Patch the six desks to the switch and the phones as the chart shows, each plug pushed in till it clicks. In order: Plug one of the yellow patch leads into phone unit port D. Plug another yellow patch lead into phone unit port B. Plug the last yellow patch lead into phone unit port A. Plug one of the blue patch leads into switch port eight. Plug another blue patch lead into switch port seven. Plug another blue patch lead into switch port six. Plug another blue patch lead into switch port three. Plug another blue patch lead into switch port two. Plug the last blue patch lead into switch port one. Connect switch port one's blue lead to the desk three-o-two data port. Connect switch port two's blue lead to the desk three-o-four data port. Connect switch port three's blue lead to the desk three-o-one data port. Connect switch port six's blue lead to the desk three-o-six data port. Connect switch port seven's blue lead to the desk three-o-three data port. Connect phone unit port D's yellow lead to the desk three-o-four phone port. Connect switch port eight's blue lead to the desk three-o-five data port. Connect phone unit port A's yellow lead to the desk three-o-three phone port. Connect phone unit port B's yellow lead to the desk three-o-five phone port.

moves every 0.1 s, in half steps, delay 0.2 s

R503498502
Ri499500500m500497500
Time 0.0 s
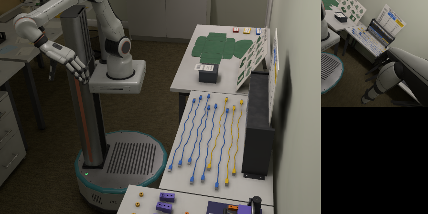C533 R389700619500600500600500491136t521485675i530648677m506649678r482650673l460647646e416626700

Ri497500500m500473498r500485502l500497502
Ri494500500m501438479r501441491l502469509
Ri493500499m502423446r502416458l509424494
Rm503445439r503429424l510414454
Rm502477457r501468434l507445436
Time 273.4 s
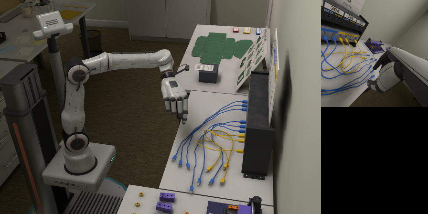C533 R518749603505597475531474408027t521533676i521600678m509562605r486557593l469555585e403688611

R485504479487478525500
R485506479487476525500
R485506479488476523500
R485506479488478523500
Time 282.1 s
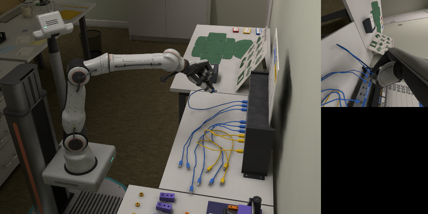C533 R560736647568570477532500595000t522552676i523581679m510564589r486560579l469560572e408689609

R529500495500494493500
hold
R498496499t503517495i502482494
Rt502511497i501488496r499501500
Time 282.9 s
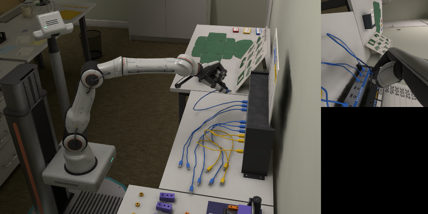C533 R574737646574565483523499597000t522552677i522582679m510564589r485561579l469560572e420692610

R515496495501500498500
R535496489504502498500
R557496484506502499500
R571494481507502497500t502512496i502487496
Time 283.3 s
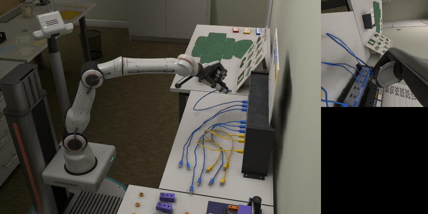C533 R575736646575564483523499597000t523552677i522582679m510564589r485561579l469560572e421693610

R563494483505502496500t502511497i502488497
R542496486505502496500t502513496i502486495
R518494495t502515495i503484494
Rt502517495i503482494
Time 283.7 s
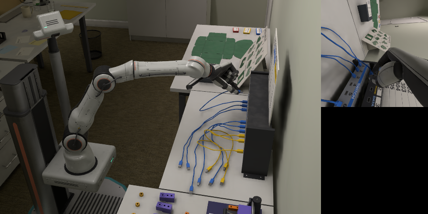C533 R589736642575565484525495597000t523552677i522582679m510564589r485561579l469560572e433699610

R498496499t501511497i502489497
Rt501510497i501490497
hold
hold
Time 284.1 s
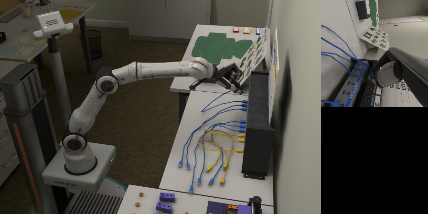C533 R592735642575564484526494596000t523552677i523582679m510564589r485561579l469560572e436700610

R501498498498496499500
R505496496497494501500
R508498495497496501500t501511497i502488496
R508496495t501513496i502486495
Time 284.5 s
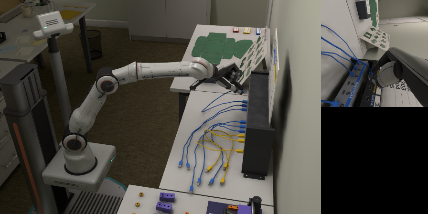C533 R592735642576564485524494597000t523552677i522582679m510564589r485561579l469560572e436701610

R508496495500498500500t501511497i502488497
R508496495t500510497i501490497
R507498497t501511497i502489497
R504496498t501510497
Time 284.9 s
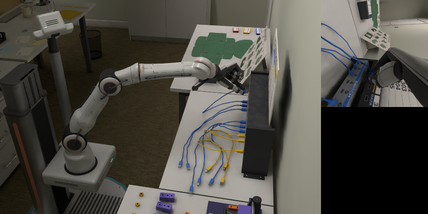C533 R594735641576564486522496597000t523552677i522582679m510564589r485561579l469560572e439703610

hold
R501498498t500510497
Rt500512496i502487495
Rt500514496i502485495
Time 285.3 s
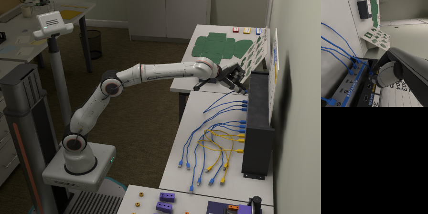C533 R596735641576564486522496597000t523552677i523582679m510564589r485561579l469560572e441704609

Rt501517495i503483494
R501498498t501520493i503481493
R504498498t501521493i503479492
R505500496
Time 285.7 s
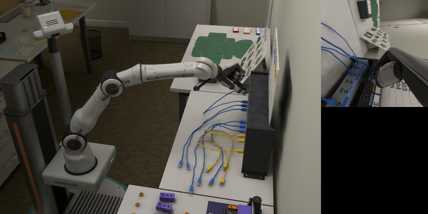C533 R596735641576564486522496597000t523552677i523581679m510564589r485561579l469560572e441704610

R505500496t501520493
R504498498
hold
hold
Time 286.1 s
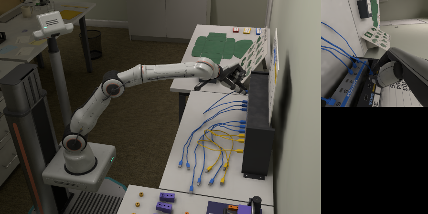C533 R597736641576564486522496597000t523552677i522581679m510564589r485561579l469560572e442705609

hold
R504500498
R505500496
R505500496
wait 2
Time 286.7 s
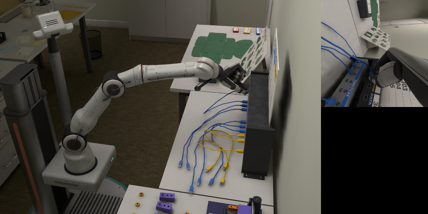C533 R597735641575564486522496597000t523552676i522581679m510564589r485561579l469560572e442705609

hold
R502500497t500515495i503484494
Rt500505499i501495499
Rt500499500i500501500
Rt500499500
Rt500498500i500501500
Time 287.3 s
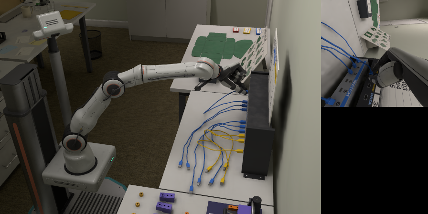C533 R597735640576564486522496597000t523552677i523582679m510564589r485561579l469560572e442705609

Rt500498500i500502500
R496498500t500495500i499505500m500499502r500499502l500499502
Rt499496500i499505499m500501505
Rt499498500i499502499m499499507r500497508l501497507
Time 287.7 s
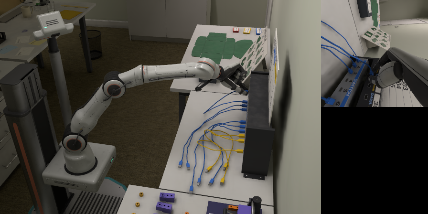C533 R598736640576564486522496597004t523549677i523584679m510564589r485561579l469560572e443705609

Rm499498511r500498506l502496506
Ri500499500r501496506l501498507
R487500501497502501500m500501505r501498505l501499505
R477502502494502501500t499504500i500497500m500500505r500500507l501500505
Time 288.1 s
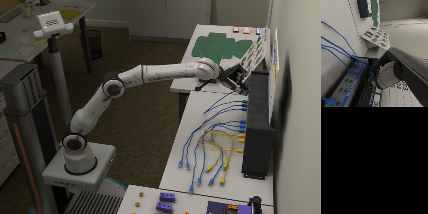C533 R598736640576564486522496597008t522546677i522588678m509562599r486558587l469556579e443705609

R472502503494502501500t499506500i500495500
R475502503494502501500i501495500
Rt500505500i501494500
Rt500505500i500494500
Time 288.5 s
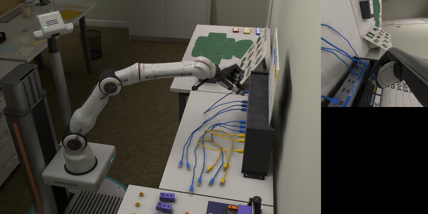C533 R593737641575564483523499597002t521550677i522584678m509562605r486557594l470555585e439702610

Rt500505500i500495500
Rt500503500i500498500
Rt501508498i502492498m500500499r500500499l500500499
Rt501515495i502485495m500500495r500500496l500500496
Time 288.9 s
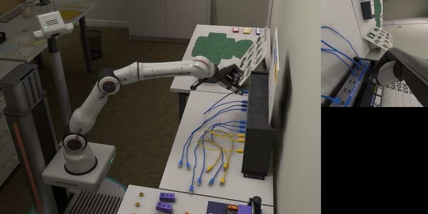C533 R592737641575564482523500597000t521554677i523579679m509562606r486557594l470555585e437702610

Rt502520493i504479493l501500496
Rm500500495r500500496l501501496
Rm500500495r500500496l501501496
Rt501517494i501483493r500500496
Rt500511496i500489496m500500496r500501496l501501497
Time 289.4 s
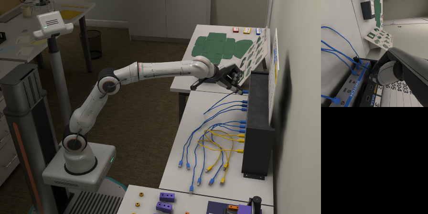C533 R592737641575564482523500597000t522555677i524577679m509562600r486557590l470556581e438702610

R500496500m500500496r500501496l500501497
R502494501t501513496i502487496m500500496r500501496l500501497
R506494499t501515495i502486495m500500496r500501496l500501497
R508496495t502517495i503484494m500501496l500501497
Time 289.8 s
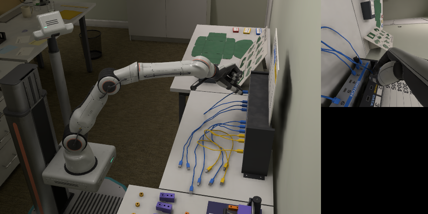C533 R592737641575564482523500597000t521555677i523577679m509562595r486558585l470557576e438702610

R511498493t501519494i503482493r499502498l500501498
R515498491t501521493i503480493m500502498r499502498l500501499
R516498489t501523492i503478492
R515498491r500502499
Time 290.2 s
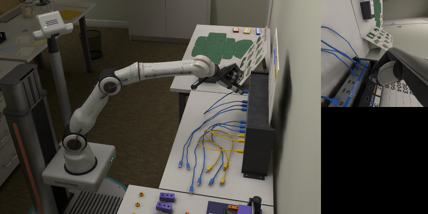C533 R593737642574564482523500597000t522555677i523577679m509563590r486559581l469559573e439703611

R515498491
hold
hold
R504500490
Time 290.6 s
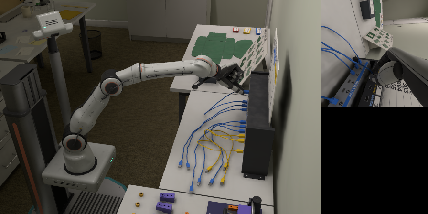C533 R594736642574565482523500597000t523554677i523576679m509564589r486561580l469559572e441704611

R496500491t500523492i504479492
R495500492t500516494i503486494m500500503r500499502l501499502
Rt500503498i501498498m500499505r500495505l501499505
Rt499493499i498507499m500498513r500497512l502496508
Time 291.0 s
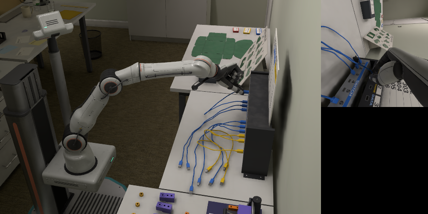C533 R594737641574564482523500597000t522555677i523577679m509564589r486561580l469559572e439703610

Rt499492500i498507499m500499508r500498510l501497509
Rt499491501i498507500r500500507
Rt500496501i499505500m500500503r500500503l500500504
Rt500499500i500502500m500500503r500500502
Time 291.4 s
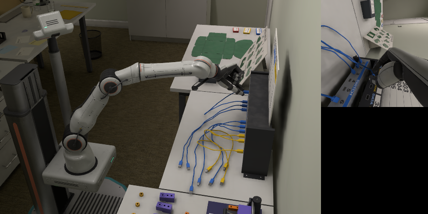C533 R594737640575564482523500597003t521549676i522584678m509563601r486557591l470555582e439703610

Rt500501500i500499500
Rm500499502
Ri500499500
hold
hold
